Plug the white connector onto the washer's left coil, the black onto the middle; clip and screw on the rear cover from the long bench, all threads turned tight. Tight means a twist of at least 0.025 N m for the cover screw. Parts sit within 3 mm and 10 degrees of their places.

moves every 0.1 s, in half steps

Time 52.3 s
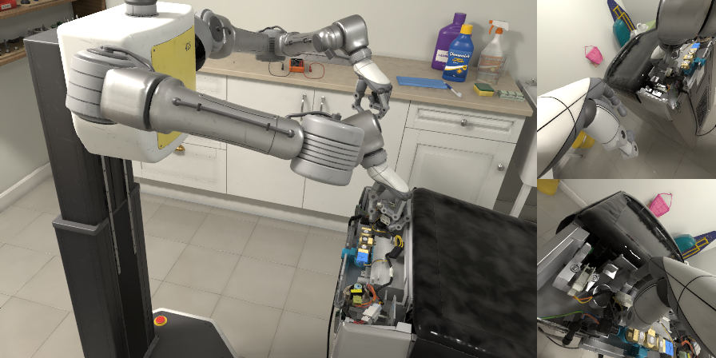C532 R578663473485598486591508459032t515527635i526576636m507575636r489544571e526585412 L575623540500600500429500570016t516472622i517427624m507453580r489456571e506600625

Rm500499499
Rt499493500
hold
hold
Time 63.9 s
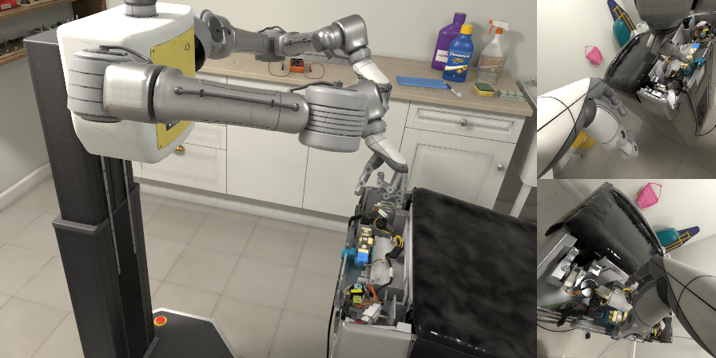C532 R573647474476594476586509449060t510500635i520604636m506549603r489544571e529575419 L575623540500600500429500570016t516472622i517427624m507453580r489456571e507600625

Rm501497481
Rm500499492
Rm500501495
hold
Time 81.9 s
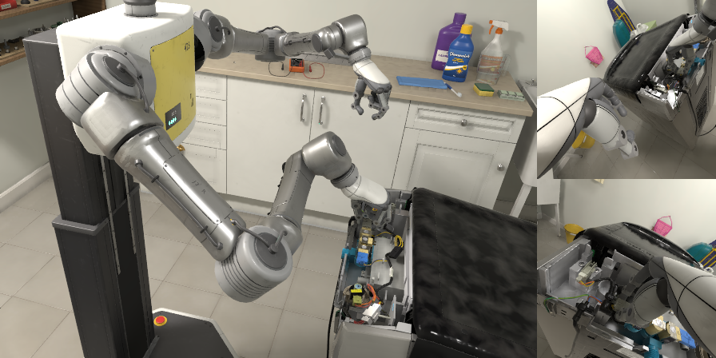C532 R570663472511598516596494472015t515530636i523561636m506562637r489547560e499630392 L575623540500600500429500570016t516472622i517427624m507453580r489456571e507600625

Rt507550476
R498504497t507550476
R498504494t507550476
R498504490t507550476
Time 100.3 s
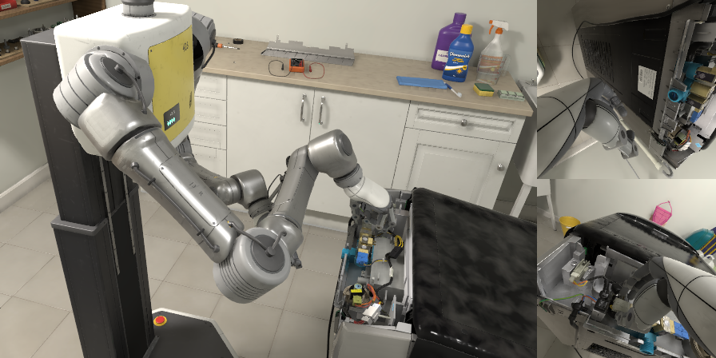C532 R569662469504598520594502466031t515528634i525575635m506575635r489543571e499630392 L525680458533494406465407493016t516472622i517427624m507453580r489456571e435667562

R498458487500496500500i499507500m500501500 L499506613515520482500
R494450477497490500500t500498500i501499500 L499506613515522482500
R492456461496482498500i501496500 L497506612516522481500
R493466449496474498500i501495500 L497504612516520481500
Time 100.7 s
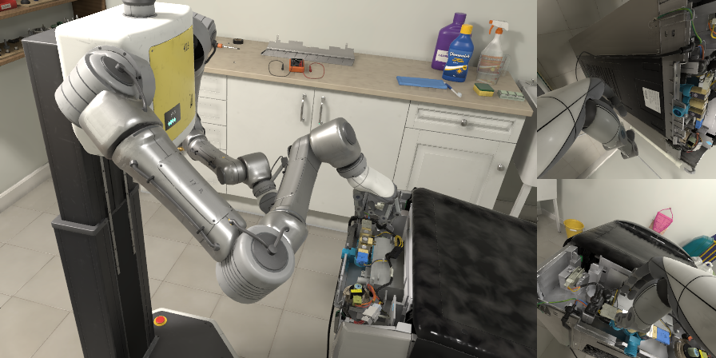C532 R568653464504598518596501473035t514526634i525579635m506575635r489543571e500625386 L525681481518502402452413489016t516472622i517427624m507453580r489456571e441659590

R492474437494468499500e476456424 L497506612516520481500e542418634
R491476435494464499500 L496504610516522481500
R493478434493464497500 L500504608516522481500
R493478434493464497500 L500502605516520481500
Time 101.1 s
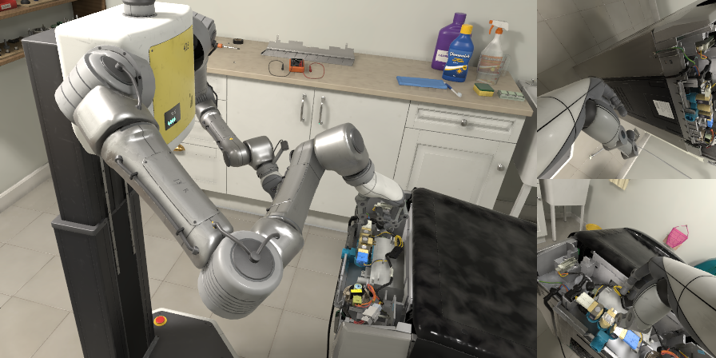C532 R567648451501599514600499498034t514525634i525576635m506576635r489543571e494617371 L524683505504513401439422487016t516472622i517427624m507453580r489456571e448640617

R491478435493464497500 L505492587516522481500
R491478435494464499500 L508482563518524480500
R492478432494464499500 L516470540520524479500
R492478432496464498500 L519464528520524479500
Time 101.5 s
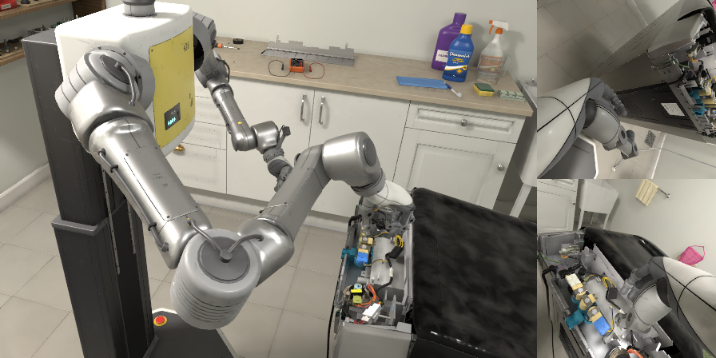C532 R566644437499600509597499524034t514525634i525576635m506576635r489543571e486606358 L525680520490526404426433489016t516472622i517427624m507453580r489456571e458622630

R490478434495464496500 L522460521520524479500
R491478435493466497500e469436459 L521460520520526479500
R491478435493466497500 L519460521520526479500
R491478435494464499500 L519460521518526477500
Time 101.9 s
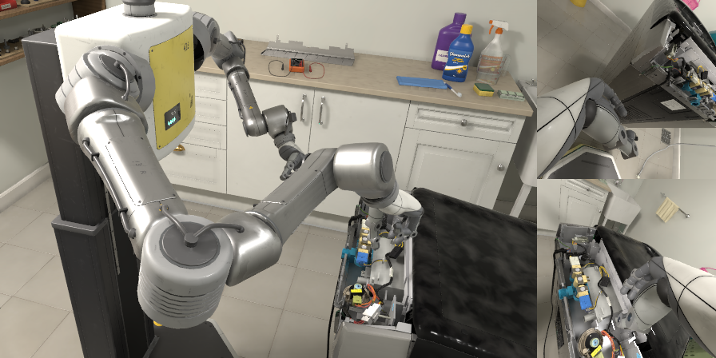C532 R565640423499600505587498549034t514525634i525576635m506576635r489543571e478593348 L529673525479542412416447495016t516472622i517427624m507453580r489456571e471607636

R492480437494464499500 L519458521518526477500
R493478441494468499500 L519460521520524479500
R492484454494476499500 L519460521520524479500
R494488470497484500500 L518460519520526479500
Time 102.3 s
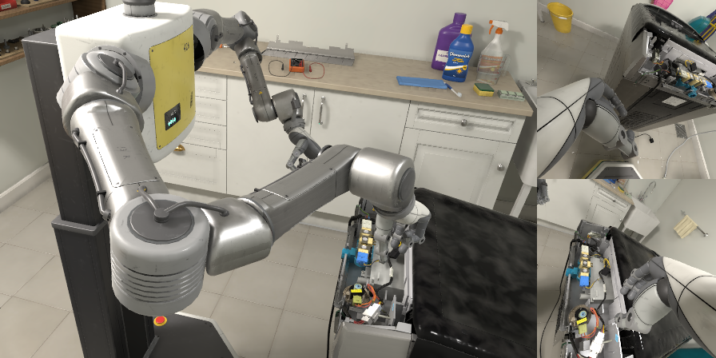C532 R564636411500600501574500567034t514525634i525576635m506576635r489543571e473584344 L534665530471558424408461505016t516472622i517427624m507453580r489456571e481591638

R497494485499492498500 L518460519520526479500
L518458519518526477500
L517460520518524477500
L515462519520524479500
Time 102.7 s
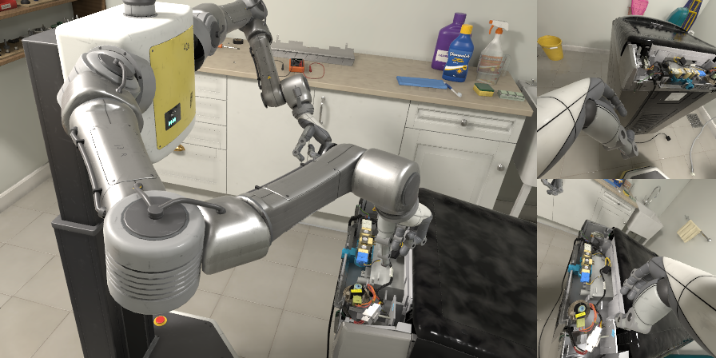C532 R564636410500600500572500570034t514525634i525576635m506576635r489543571e472583343 L538658535469573439405474517016t516472622i517427624m507453580r489456571e487575637

L515462519520524479500
L517460517520524479500
L518460512520526479500
L521458502520526479500
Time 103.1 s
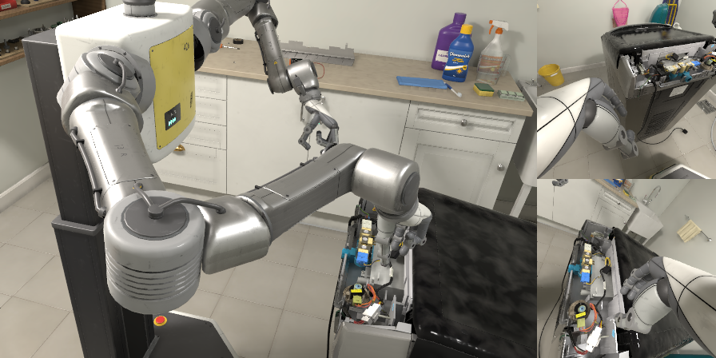C532 R564636410500600500572500570034t514525634i525576635m506576635r489543571e473583343 L542650539472585456406485532016t516472622i517426624m507453580r489456571e490563636

L529456489520526479500
L536452478520526479500
L538452471520526476500e540494484
L539452468520526476500e547490480
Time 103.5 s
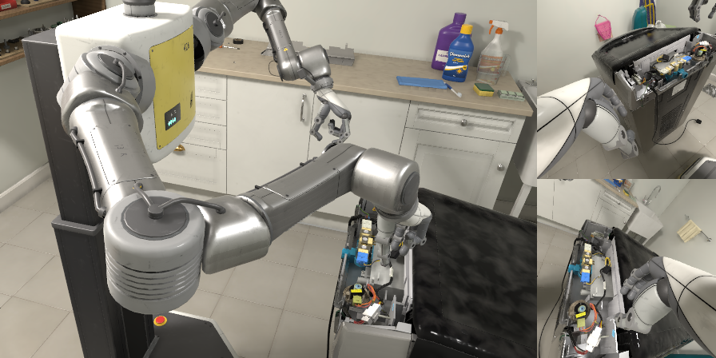C532 R564636410500600500572500570034t514525634i525576635m506576635r489543571e473583343 L550641536479594473412494548016t516472622i517426624m507453580r489456571e496560633

L538452466518526477500e549494476
L538450466520526479500e549502476
L538452466520524479500
L536456465518524477500
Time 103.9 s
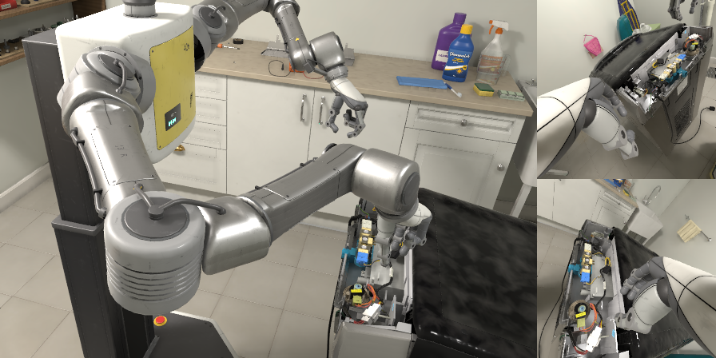C532 R564636410500600500572500570034t514525634i525576635m506576635r489543571e472583343 L559632530490599490422499563016t516472622i517427624m507453580r489456571e505559628

L530470452513522476500
L521488436504518475500
L510508417497516475500
L503522403490514475500
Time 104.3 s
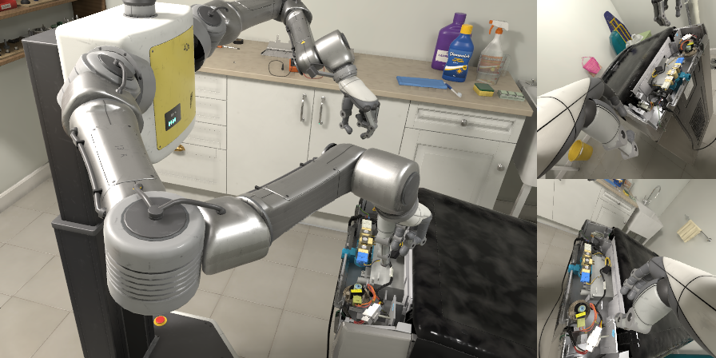C532 R564636410500600500572500570034t514525634i525576635m506576635r489543571e472583343 L565629517507600496432508573016t516472622i517426624m507453580r489456571e517567622

L497530395486512476500
L497534395486512476500e555612439
L495534396487512475500e548610432
L495534396487512475500e539612426
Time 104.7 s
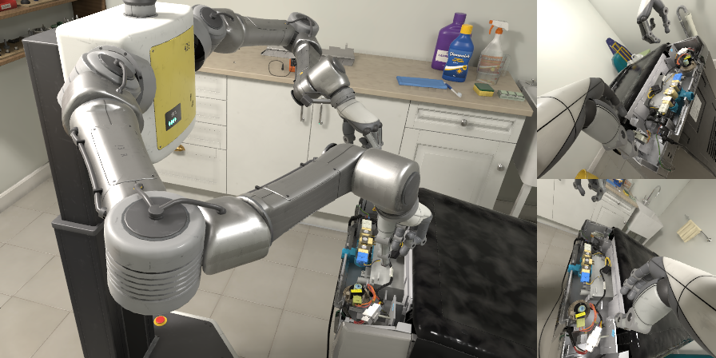C532 R564636410500600500572500570034t514525634i525576635m506576635r489543571e472583343 L566636495523596486442525578016t516472622i517426624m507453580r489456571e529589610

L497534395486512476500e528612424
L497534395484512474500e518608421
L497536395484512474500
L498538396486512476500
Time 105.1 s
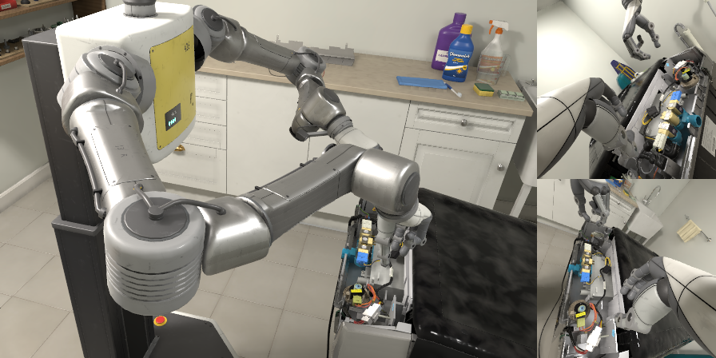C532 R564636409500600500572500570034t514525634i525576635m506576635r489543571e472583343 L567643472538589474455542579016t516472622i517426624m507453580r489456571e534611593

L503538403487512478500
L505542413489510481500
L515550434492508486500
L525554456e486546456
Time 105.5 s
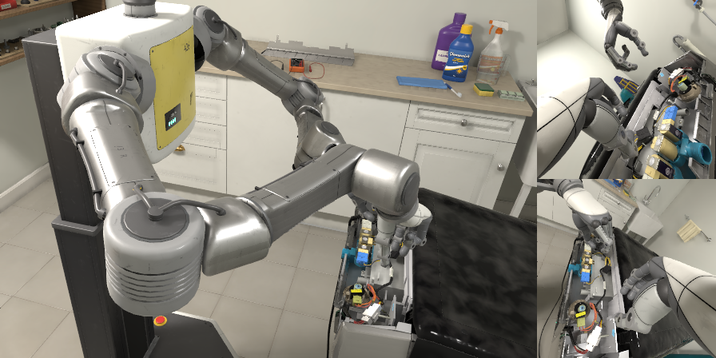C532 R564636409500600500572500570034t514525634i525576635m506576635r489543571e472583343 L569651453547581466467552579016t516472622i517426624m507453580r489456571e532628578

L524546476498502497500e489528471
L518532487e492518481
L508516497e496510491
R497498502
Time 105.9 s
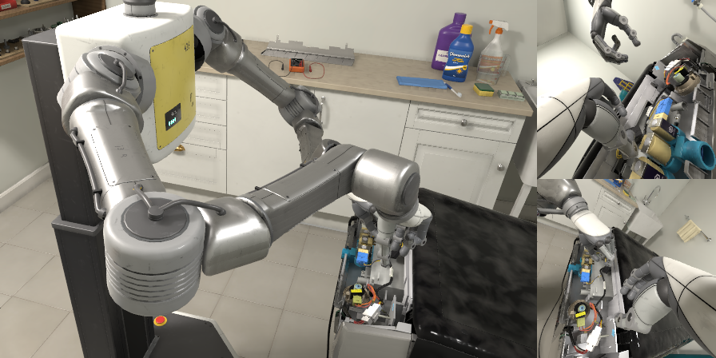C532 R564636409500600500572500570034t514525634i525576635m506576635r489543571e472583343 L574658449548580465469553578016t516472622i517426624m507453580r489456571e530632574

hold
L498498501
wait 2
R498498504
R499500506498500501500
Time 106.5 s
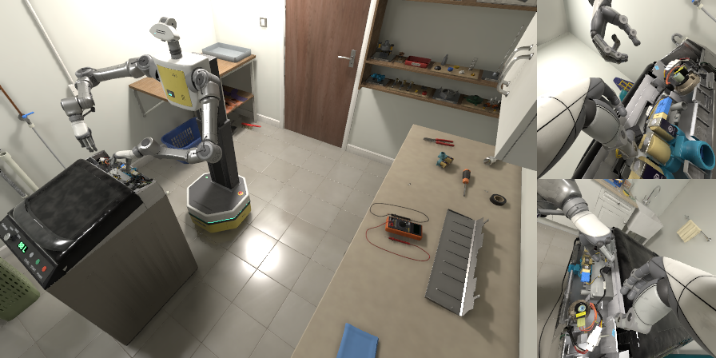C543 R253713550500600500543500410034t514525634i525576635m506576635r489543571e220660658 L287736527451580466584554504016t516472622i517426624m507453580r489456571e419710528

hold
hold
hold
L499504494
L495510486
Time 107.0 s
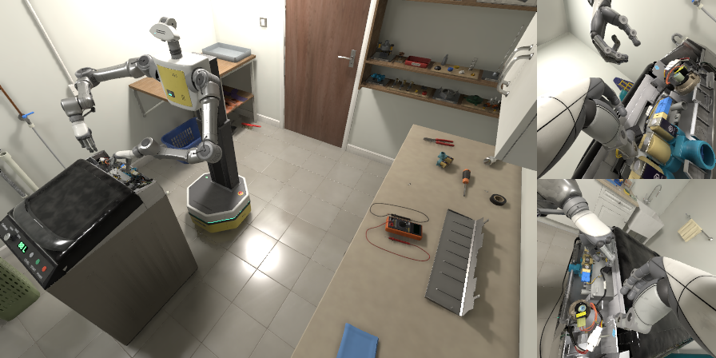C543 R253713550500600500543500410034t514525634i525576635m506576635r489543571e220660657 L286736527451580466584554504016t516472622i517426624m507453580r489456571e419710528

L491518481
L488522479498500499500
L489520482
L493514485
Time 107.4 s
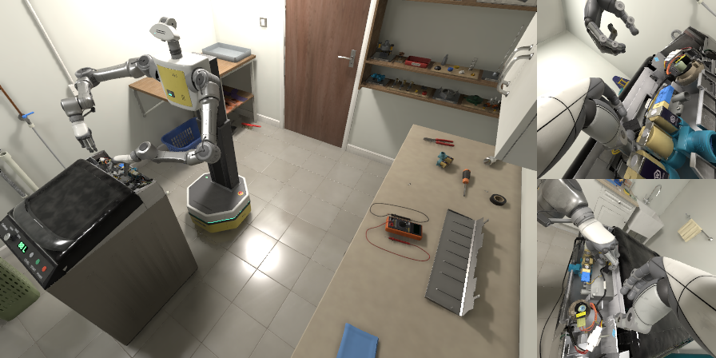C543 R253713550500600500543500410034t514525634i525576635m506576635r489543571e220660657 L284741523452580465585553504016t516472622i517426624m507453580r489456571e417711529

L497510490
L499504494
L500504497
hold
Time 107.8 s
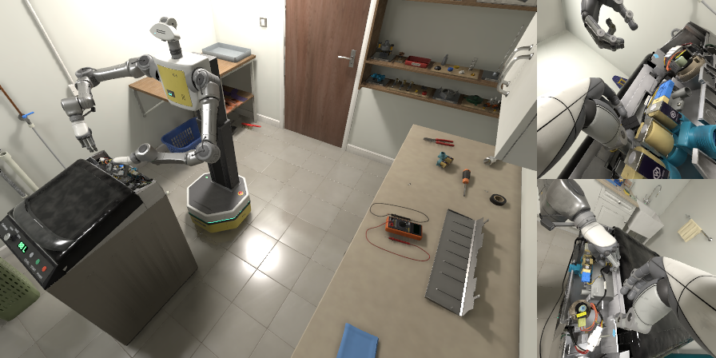C543 R253713550500600500543500410034t514525634i525576635m506576635r489543571e220660657 L283742521452580465585553504015t516472622i517426624m507453580r489456571e416712530

L500502497
hold
Lt500499501i500502500
Lt501496501i501505500
hold
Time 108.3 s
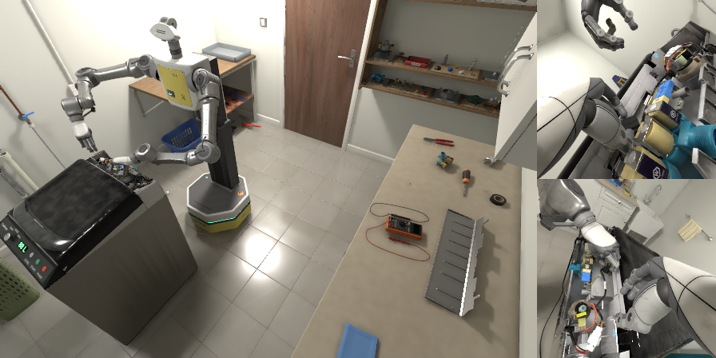C543 R253713550500600500543500410034t514525634i525576635m506576635r489543571e220661657 L283742521452580465585553504012t516469621i518429624m507453580r489456571e416712530

Lt501496501i501505500
Lt500496501i500505500
Li500505500
Lt501496501i500501500
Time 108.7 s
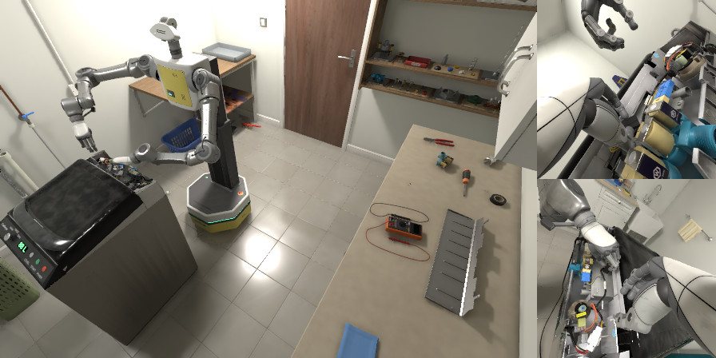C543 R253713550500600500543500410034t514525634i525576635m506576635r489543571e220661657 L283742521452580465585553504007t517466622i518433624m507453580r489456571e416712530

Lt500496499i501505498
Lt500495499i501506498m500500498r500500498
Lt500495498i501508497m500500497r500500497
Lt500494499m500500497r500500497
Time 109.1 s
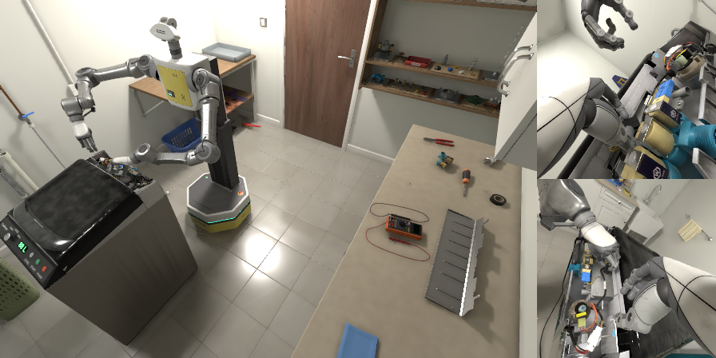C543 R253713550500600500543500410034t514525634i525576635m506576635r489543571e220661657 L283742521452580465585553504006t517466622i518434624m507453578r489456569e416712530

Lt500493498i501509496m500500497r500499497
Lt501492498
Lt501491498i502510496m500500498
L500498500t501490498i502511495m500500498r500500499
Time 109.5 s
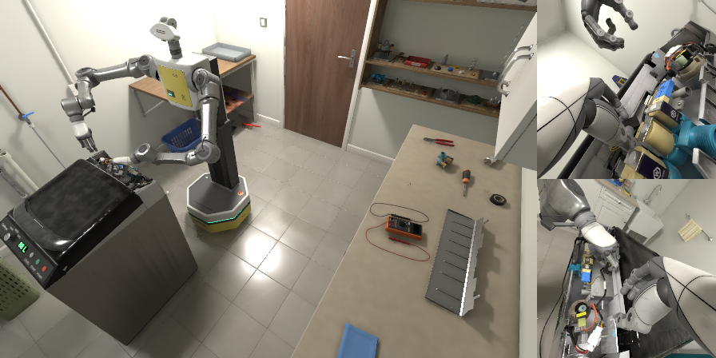C543 R253713550500600500543500410034t514525634i525576635m506576635r489543571e220661657 L283742521452580465585553504006t517466622i519434624m507453575r489455567e416712530

L503492502t501489497i502512494r500500499
L505484506t501488496i502512494r500500498
L509480509500502500500t501486496i502513494m500499499
L509482509502510494500t502486495i503514493m500499497r500499498
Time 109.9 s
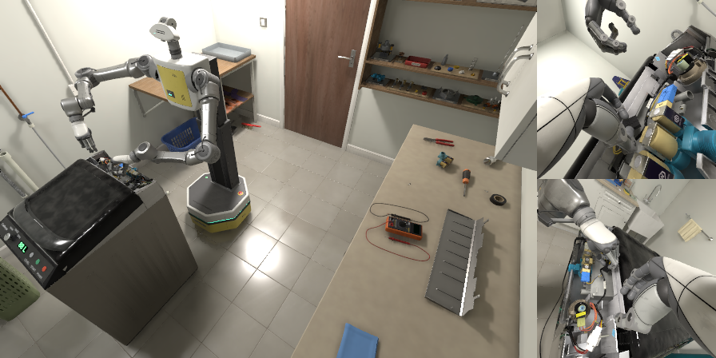C543 R253713550500600500543500410034t514525634i525576635m506576635r489543571e220660657 L284740522452581466585552503006t517466623i518435624m507453573r489455565e417710529

L506486505505518486500t501488496i502512495m500500497r500499497
L506490502509524481500t501486495i502513494m500500497
L507494500510526480500t502484494i503515493m500500497r500499497
L507496498509528477500t502482493i503516491
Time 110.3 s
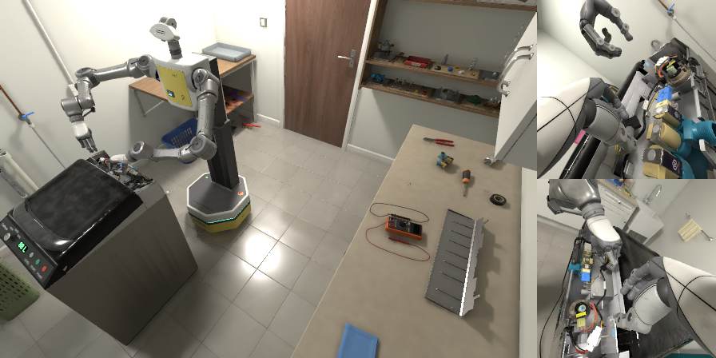C543 R253713550500600500543500410034t514525634i525576635m506576635r489543571e220660657 L285739523458588479591541491006t517466623i519435624m507452569r489454561e415694518

L507496498509528477500t502481493i503517491m500499498
L507494500511528478500t502481492i502518490m500499500
L507496500510526480500t503480491r500500501
L506500499507520483500t502479491i504519490m500500501
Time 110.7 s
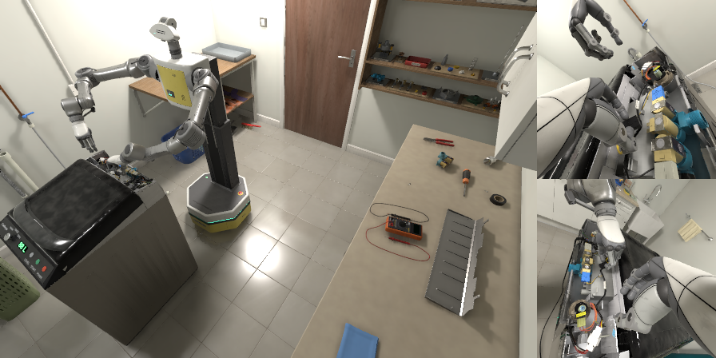C543 R253713550500600500543500410034t514525634i525576635m506576635r489543571e220660657 L286739523468595492592529475007t517466623i518435624m507451569r489454561e408670510

L504504498505514486500t502478490i504520489
L504506501503508492500t502477490
L504506501t503477490i504521488
L504504501t503477490i502522487r500500499
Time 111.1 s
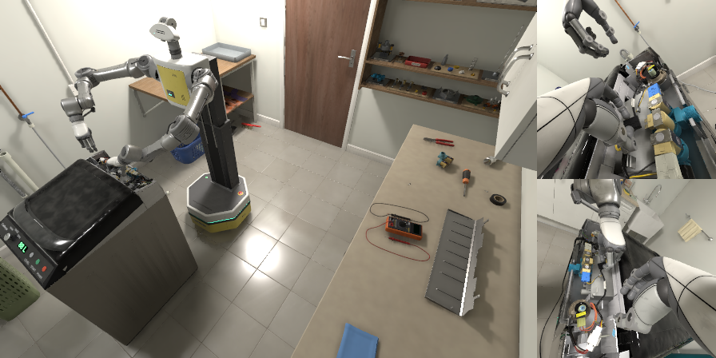C543 R253713550500600500543500410034t514525634i525576635m506576635r489543571e220660657 L287741523472596495592525471006t517465623i520435625m507452569r489454562e403662509

Lt503476489m500500499
L502500501t503475489i504524486
Lt503475489i504524485
Lt503475489
